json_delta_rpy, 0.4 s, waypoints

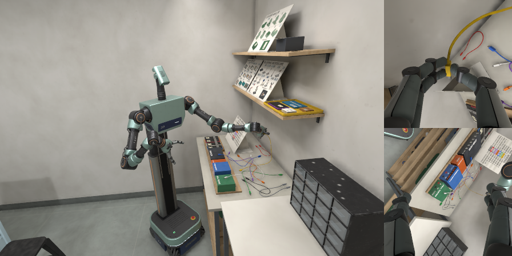R 364 -128 1166, 1 71 -71, -23 69 69, 126, tips 0 -75 146, 12 74 147, -12 74 147. L 570 634 1106, -17 84 -52, -11 -54 -83, 3, tips 0 11 144, 12 -9 147, -12 -9 147. Base. Camera 1375 -833 1800, -72 60 -35, 66 74 -8

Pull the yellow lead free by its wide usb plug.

{"right": {"position": {"x": -0.1, "y": 0.0, "z": 0.0}}, "left": {"position": {"x": 11.4, "y": -1.3, "z": 65.7}, "rotation": {"roll": 8.1, "pitch": 8.1, "yaw": -6.0}, "grip": 0.00, "thumb": {"thumb_x": 0.0, "thumb_y": -11.3, "thumb_z": -5.1}, "index": {"index_x": 0.0, "index_y": 10.9, "index_z": -5.0}, "middle": {"middle_x": 0.0, "middle_y": 10.2, "middle_z": -4.7}}, "base": {"forward": 0.1, "left": 0.0, "turn_left": 0.0}}
